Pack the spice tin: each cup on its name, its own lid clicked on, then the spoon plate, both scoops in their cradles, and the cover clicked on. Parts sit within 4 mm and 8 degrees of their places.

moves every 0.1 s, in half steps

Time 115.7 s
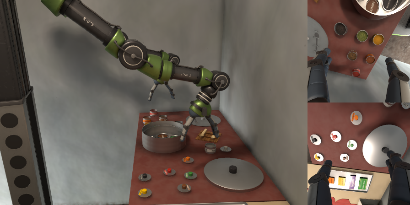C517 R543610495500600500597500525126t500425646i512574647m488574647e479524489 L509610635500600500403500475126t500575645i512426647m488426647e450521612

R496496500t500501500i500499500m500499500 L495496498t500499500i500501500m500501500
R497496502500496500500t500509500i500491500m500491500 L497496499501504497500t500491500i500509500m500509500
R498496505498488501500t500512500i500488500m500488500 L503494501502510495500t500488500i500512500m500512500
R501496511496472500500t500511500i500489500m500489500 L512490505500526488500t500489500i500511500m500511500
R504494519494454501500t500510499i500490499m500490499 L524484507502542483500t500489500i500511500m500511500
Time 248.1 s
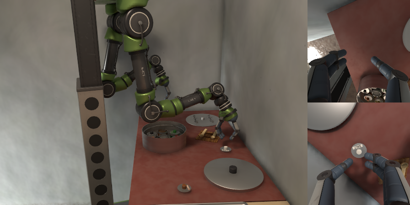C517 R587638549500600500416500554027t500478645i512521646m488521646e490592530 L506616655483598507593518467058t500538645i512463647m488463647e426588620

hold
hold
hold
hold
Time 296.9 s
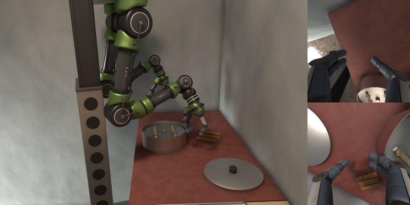C517 R548627541499600502426498568046t500468645i512531646m488531646e460590516 L506616654484598507593518467058t500538645i512463647m488463647e427589620

R594498390496534497500
R589498384496532497500
R582498381496530497500
R576498377497528499500
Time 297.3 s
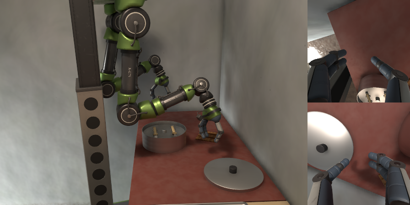C517 R563626523500600501440499580046t500468645i512531646m488531646e470592525 L506616654484598507593518467058t500538645i512463647m488463647e427589620

R572502375497526499500
R569506374497524499500
R565522386497520499500
R553548406497514499500
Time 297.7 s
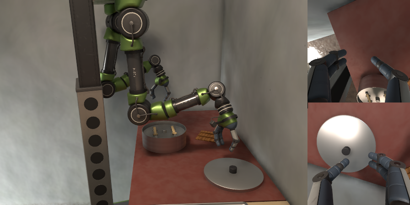C517 R575628503499600501452499588046t500468645i512531646m488531646e483593526 L506616654484598507593518467058t500538645i512463647m488463647e427589620

R536562434
R520560461
R507544484
hold
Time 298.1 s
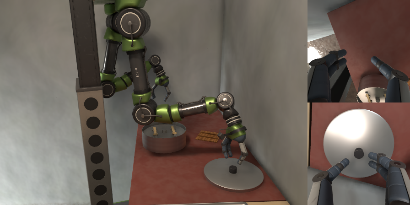C517 R580637494499600500455500589046t500468645i512531646m488531646e488593525 L506616654484598507593518467058t500538645i512463647m488463647e427589620

hold
R498502501499500498500
hold
hold
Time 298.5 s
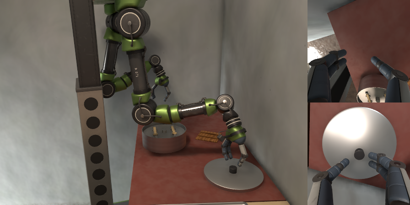C517 R580638494500600500455500589046t500468645i512531646m488531646e487593525 L506616654484598507593518467058t500538645i512463647m488463647e427589620

hold
hold
hold
hold
R498496501
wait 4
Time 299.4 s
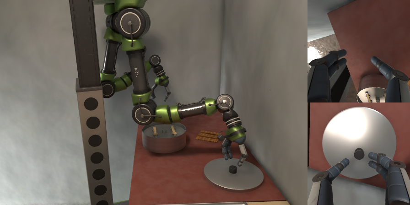C517 R580638494500600499455500589046t500468645i512531646m488531646e487593525 L506616654484598507593518467058t500538645i512463647m488463647e427589620

R497508499
R497520499500502500500t500504500i500497500m500496500
R496536497t500505500i500496500m500495500
R497548499t500505500m500495500
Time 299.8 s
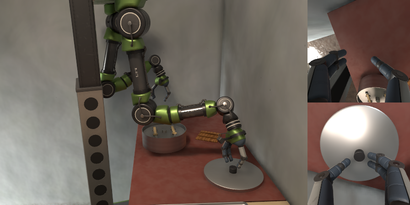C517 R580642494500600500456500590039t500472645i512528646m488527646e487593525 L506616654484598507593518467058t500538645i512463647m488463647e427589620

R497546499502500499500t500505500i500496500m500495500
R498538501t500505500i500496500m500495500
R497522499t500505500m500495500
Rt500505500i500496500m500495500
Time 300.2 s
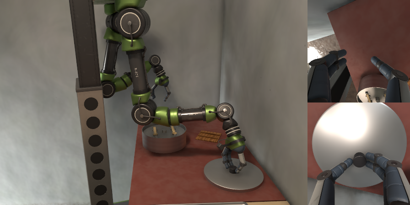C517 R580648494500600500455500590029t500478645i512524646m488522646e487593525 L506616654484598507593518467058t500538645i512463647m488463647e427589620

Rt500505500m500495500
Rt500499500i500496501m500501500
Rt500499500i500496501m500501500
Ri500499501
R498500501t500508498i500497499m500494499
Rt500513496i500493497m500490497
hold
Rt500512496i500492497m500490497
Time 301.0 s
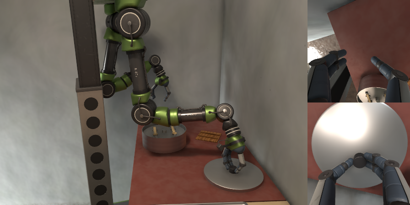C517 R580648494500600500455500590024t500480645i512520646m488521646e487593525 L506616654484598507593518467058t500538645i512463647m488463647e427589620

R498490501
R498478501
R497450502500502500500
R495416507500504500500t500512496i500491497m500489497
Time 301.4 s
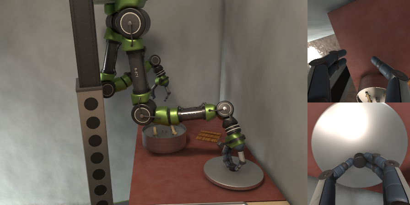C517 R579644494500600500456500590023t500480645i512520646m488521646e487593525 L506616654484598507593518467058t500538645i512463647m488463647e427589620

R487388521500506500500
R473378542t500514495i500490497m500488496
R456390568500500500500t500516494i500489496m500487496
R440416593500492500500t500516493i500488496m500486495
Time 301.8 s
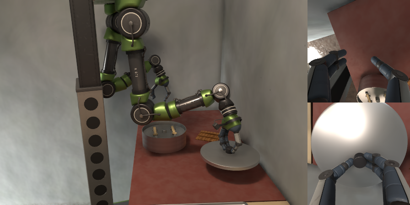C517 R575626501501600500457500590023t500481645i512520646m488521647e485593525 L506616654484598507593518467058t500538645i512463647m488463647e427589620

R429444611501486502500
R420470620501480502500
R416488625501478502500
R413496624501474502500
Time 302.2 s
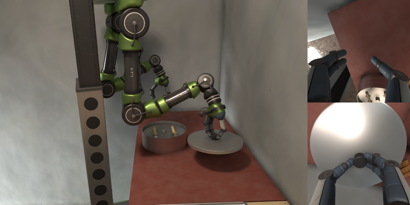C517 R563621521500600500448501586023t500481644i512520646m488521647e474593525 L506616654484598507593518467058t500538645i512463647m488463647e427589620

R410500621501470502500
R405500617501468502500
R400502616501464502500
R396502613501460502500
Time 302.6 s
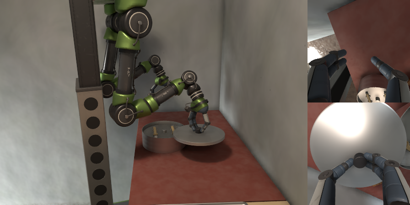C517 R548621540500600499434501575022t500481644i512520646m488521647e463591518 L506616654484598507593518467058t500538645i512463647m488463647e427589620

R393502608503456501500
R391502604503452501500
R389502601503450501500
R386502600501446502500
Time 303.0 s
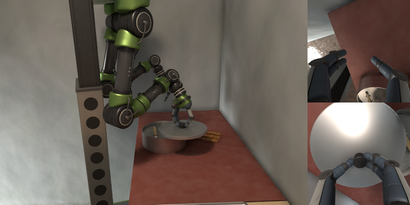C517 R531621557501600499416501555022t500481644i512520646m488521647e461588506 L506616654484598507593518467058t500538645i512463647m488463647e427589620

R388502599501444502500
R392502594501444502500
R408502581502450503500
R430502560502462503500
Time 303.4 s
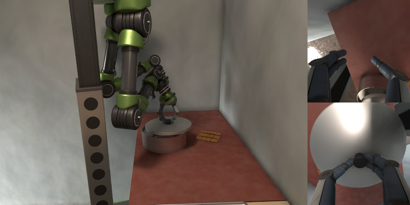C517 R514622571501600499404501528022t500481644i512520646m488521647e470588498 L506616654484598507593518467058t500538645i512463647m488463647e427589620

R455500539502474503500
R477500520
hold
hold
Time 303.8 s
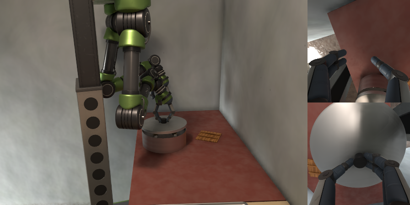C517 R510622575499600500402500520022t500481644i512520646m488521647e473588498 L506616654484598507593518467058t500538645i512463647m488463647e427589620

hold
hold
R497498499
hold
Rt500515495m500485495
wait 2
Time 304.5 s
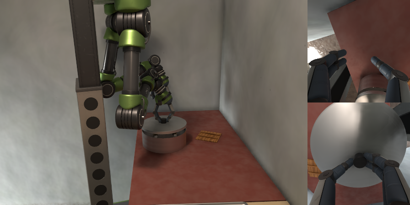C517 R510622575499600500402499520023t500481645i512520646m488521647e473588498 L506616654484598507593518467058t500538645i512463647m488463647e427589620

hold
hold
R500500500
hold
hold
R500498500
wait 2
R499508498502500499500
R498520497504500500500
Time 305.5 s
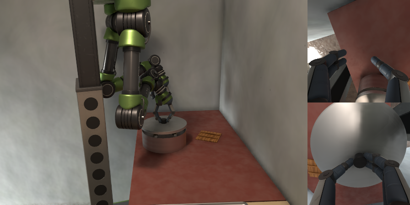C517 R510623575499600500402499520023t500481645i512520646m488521647e473588498 L506616654484598507593518467058t500538645i512463647m488463647e427589620

R497532495
R498536497504500500500
R499534498
R499528498
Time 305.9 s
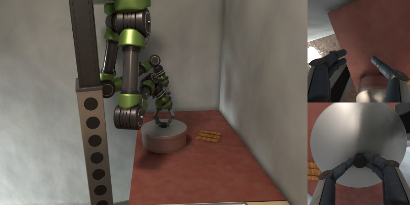C517 R510629575499600502402499520023t500481645i512520646m488521647e472587495 L506616654484598507593518467058t500538645i512463647m488463647e427589620

R499518498
hold
hold
hold
R497512499
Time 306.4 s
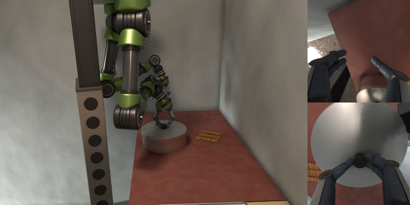C517 R510630575500600503402499520023t500481645i512520646m488520646e472587494 L506616654484598507593518467058t500538645i512463647m488463647e427589620

R497522499
R497530499
R499538498t500516494i500489497m500487496
R499536498
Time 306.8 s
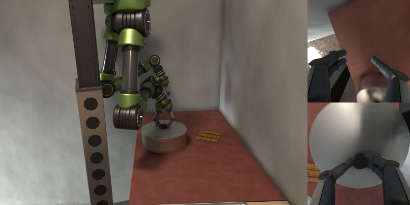C517 R510631575500600503402500520022t500481644i512520645m488520646e472587494 L506616654484598507593518467058t500538645i512463647m488463647e427588620

hold
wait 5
R498520497
R498510497
R498500497
